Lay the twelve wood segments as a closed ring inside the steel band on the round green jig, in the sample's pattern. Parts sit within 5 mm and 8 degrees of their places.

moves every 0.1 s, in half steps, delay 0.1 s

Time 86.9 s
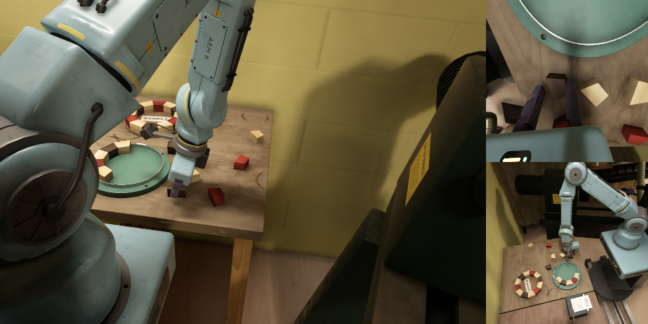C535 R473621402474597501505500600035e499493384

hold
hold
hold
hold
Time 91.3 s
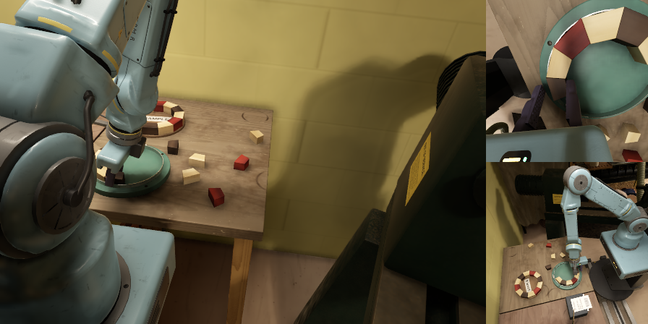C535 R440617404474596503511500599035e475490392

R513468508
R533476520500502500500
R553492534500504500500
R574500548498506501500
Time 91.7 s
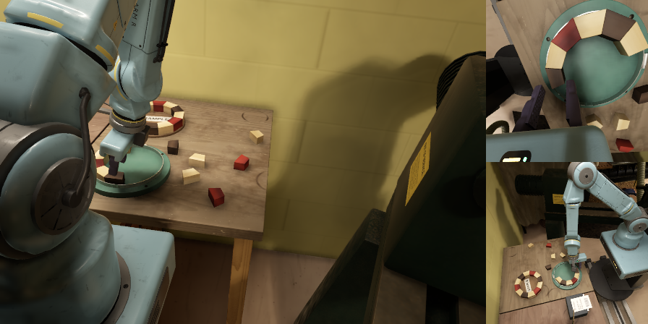C535 R444611406474596504512500599035e476484388

R589500553498508501500e550512493
R595500557500508500500e552516492
R596502559500508500500e547518494
R590502557500508500500e542522498
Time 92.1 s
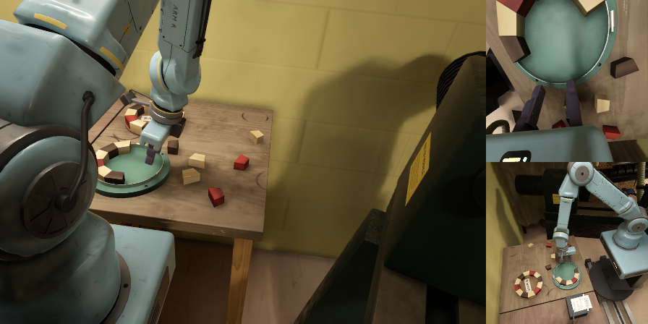C535 R462611417474596504517500599035e485486386

R590502555500506500500
R574506546502504499500
R552512532502504499500
R530516519
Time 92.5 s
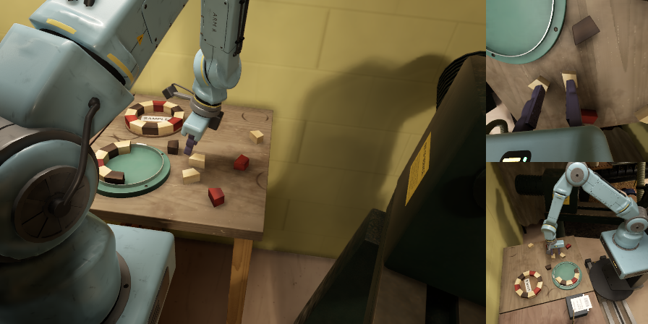C535 R480611429474596505521500598035e493491386

R513518508
R503514503
R500508500
hold
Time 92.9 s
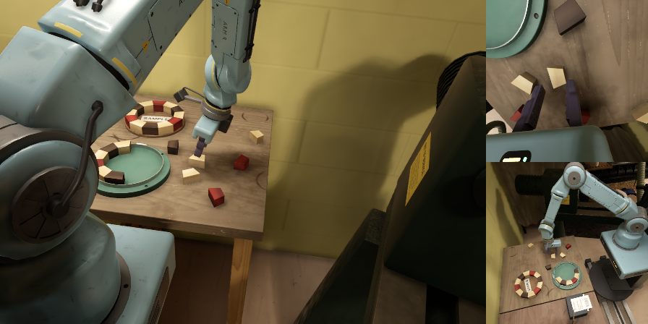C535 R484615431474596506522500597035e496495388

hold
hold
R497510499
R494520500499502498500
R492526501
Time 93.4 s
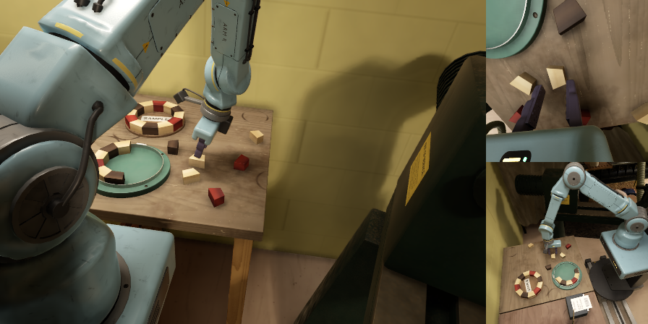C535 R484616431474596506522500597035e496496388

R492524501
R495518498
R496510495
R497504497
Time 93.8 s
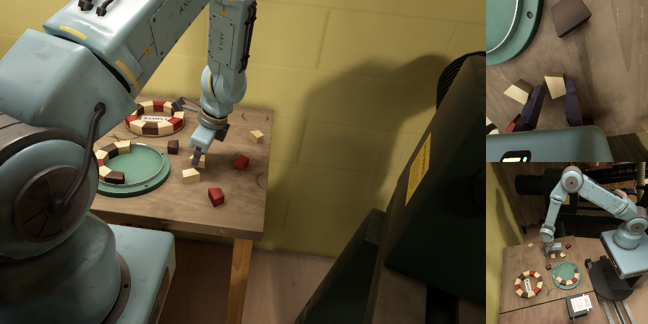C535 R483621431475597506523500597035e495499390

hold
hold
R500500500500500500465
hold
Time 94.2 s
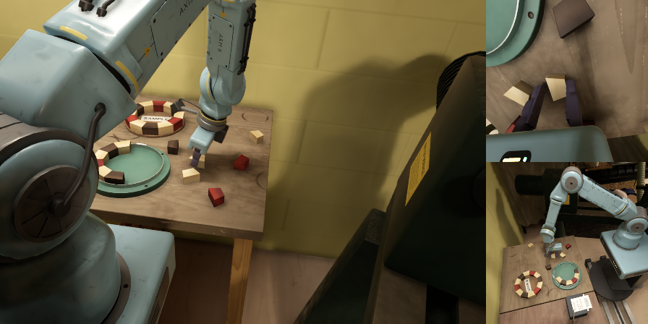C535 R482621431475597506523500597035e495499391

hold
hold
hold
hold
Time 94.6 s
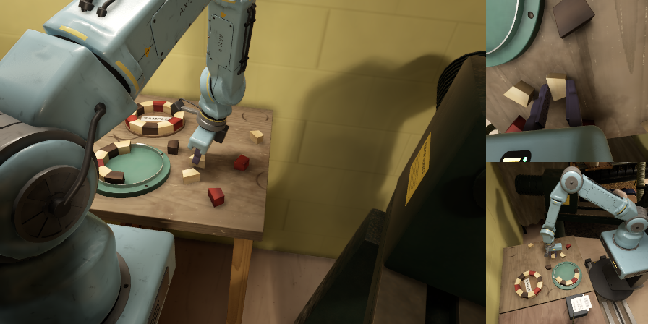C535 R482621431475597506523500597024e495499391

hold
hold
R494492496500496500500
R486482490500492500500
